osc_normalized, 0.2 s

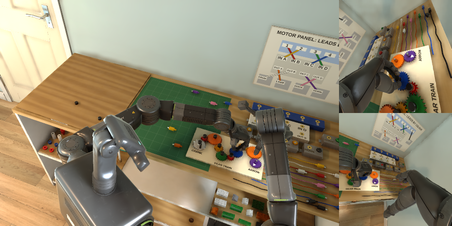R 564 -217 324, 0 0 -100, 100 0 0, 96, tips 15 -12 123, 21 106 124, 4 106 125, -13 107 122, -28 104 102. L 678 -76 51, 0 0 -100, -85 52 0, 13, tips 15 -32 125, 23 -61 125, 6 -60 126, -10 -40 59, -21 -41 53. Base. Camera -91 -409 1058, 48 50 -72, 75 -66 4

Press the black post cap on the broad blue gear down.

[0.000, 0.000, 0.000, 0.000, 0.000, 0.000, -1.00, 0.000, 0.000, 0.000, 0.000, 0.000, 0.000, 0.000, 0.000, 0.000, 0.000, 0.000, 0.000, 0.000, 0.000, 0.000, -0.004, 0.002, 0.049, 0.000, 0.000, 0.000, 0.66, -0.001, 0.007, 0.003, 0.001, -0.014, 0.001, 0.000, -0.010, 0.002, 0.000, 0.000, 0.000, 0.000, 0.002, 0.007, 0.000, 0.000, 0.000]
